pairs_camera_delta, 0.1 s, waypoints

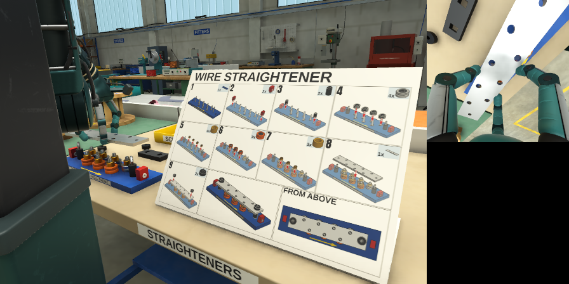R -307 -19 804, 4 96 29, -52 27 -81, 71, tips 0 -44 154, 38 22 153, -38 22 153. Base. Camera 295, -5 -96 -28

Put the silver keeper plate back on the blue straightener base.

position x=+1 y=+18 z=-26 rotation rx=-0.3 ry=+5.5 rz=+1.5 grip=-15 thumb thumb_x=+0 thumb_y=+38 thumb_z=-14 index index_x=-22 index_y=-12 index_z=-6 middle middle_x=+22 middle_y=-13 middle_z=-6 | base forward=+0 left=+0 turn_left=+0.0
